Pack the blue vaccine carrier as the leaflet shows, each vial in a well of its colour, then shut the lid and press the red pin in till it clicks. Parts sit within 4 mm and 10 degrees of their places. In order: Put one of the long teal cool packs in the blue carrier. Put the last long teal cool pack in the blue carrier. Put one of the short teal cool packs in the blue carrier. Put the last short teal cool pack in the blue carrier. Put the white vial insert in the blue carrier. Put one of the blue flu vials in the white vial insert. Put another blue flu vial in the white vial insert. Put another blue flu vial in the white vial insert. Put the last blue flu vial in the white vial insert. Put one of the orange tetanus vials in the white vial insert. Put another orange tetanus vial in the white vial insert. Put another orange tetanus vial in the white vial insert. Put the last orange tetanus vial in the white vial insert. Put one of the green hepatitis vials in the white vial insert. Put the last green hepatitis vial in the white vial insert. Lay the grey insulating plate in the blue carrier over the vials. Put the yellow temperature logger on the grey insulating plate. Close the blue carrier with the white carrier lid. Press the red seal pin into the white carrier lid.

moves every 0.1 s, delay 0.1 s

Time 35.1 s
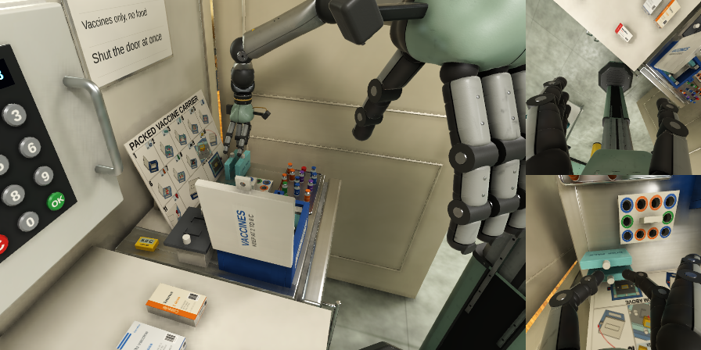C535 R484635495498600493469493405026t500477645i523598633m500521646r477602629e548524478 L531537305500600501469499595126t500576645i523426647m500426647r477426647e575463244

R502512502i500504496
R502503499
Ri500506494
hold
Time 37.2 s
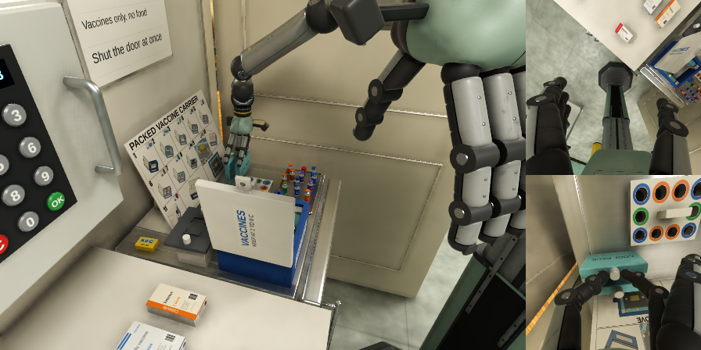C535 R484646496498600495469494405015t500485645i523598633m500518647r477602629e541530473 L531537305500600501469499595126t500576645i523426647m500426647r477426647e575463244

Rt500512494i500497503m500476489r500494505
Ri500494505m500478490r500494505
R502498499t500512495i500494505m500479491r500494505
R502489499i500494505r500493505
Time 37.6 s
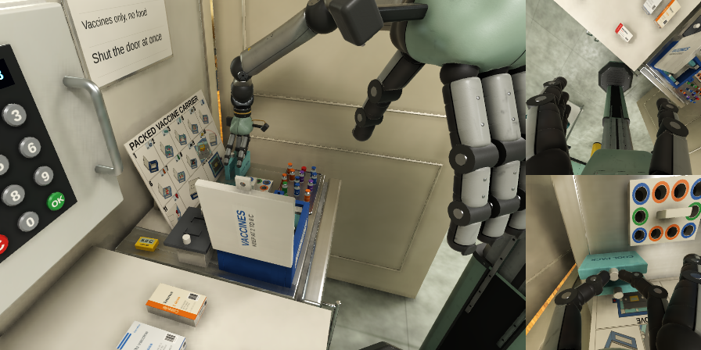C535 R484647496498600494469494405010t500486643i523597634m500514646r477597634e541530473 L531537305500600501469499595126t500576645i523426647m500426647r477426647e575463244

R501478498i500495504r500493504
R503465493500496501500t500508497i500496503m500486494r500493504
R507457484500490501500t500506498m500488496r500493504
R512462470500482500500t500508497m500486494r500493504
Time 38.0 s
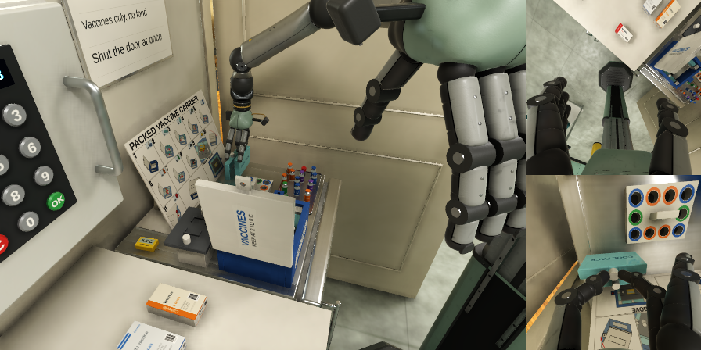C535 R484639495498600494472494404010t500486644i523590639m500514646r477588639e546526476 L531537306500600501469499595126t500576645i523426647m500426647r477426647e575463244

R516472457499474500500t500510496m500484493r500493504
R518480449498469500500t500511495m500481492r500493503
R519484446498467499500t500513495m500480491
R519487445499467499500
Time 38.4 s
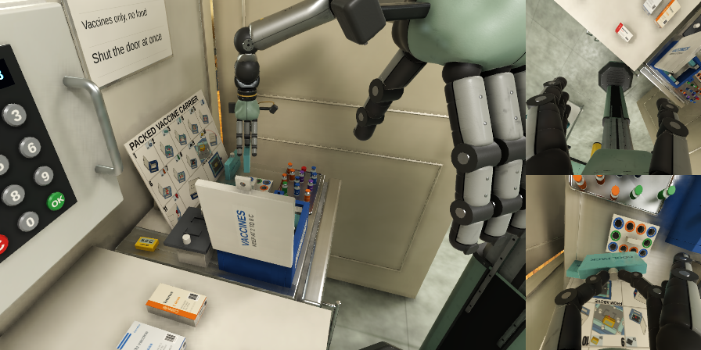C535 R490626478500600492507492401010t500485644i523589640m500514646r477580644e556522482 L532537305500600501469499595126t500576645i523426647m500426647r477426647e575463244

R519487446499467499500m500480491r500499501
R520488446498468499500
R520487444498467499500
R519488445499467499500
